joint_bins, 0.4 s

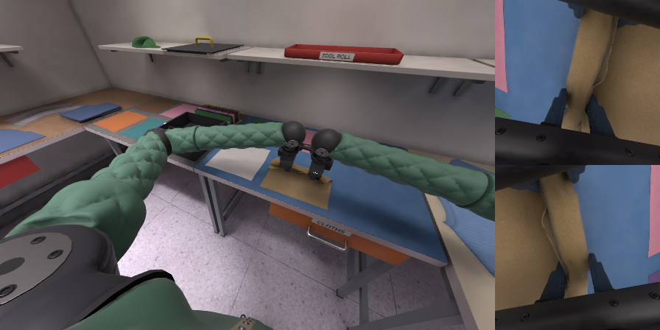R joints 79 33 -85 117 60 -92 -4, 710 -15 785, 35 -2 -94, 94 -5 35, 32. L joints 71 41 -75 120 59 -93 -19, 714 95 787, 34 -1 -94, -94 5 -34, 31. Torso joints 500. Base. Camera 140 35 1267, 69 31 -66, 41 -91 0

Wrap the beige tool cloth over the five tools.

130 130 115 147 77 128 148 65 124 135 120 148 76 141 143 60 128 128 128 128
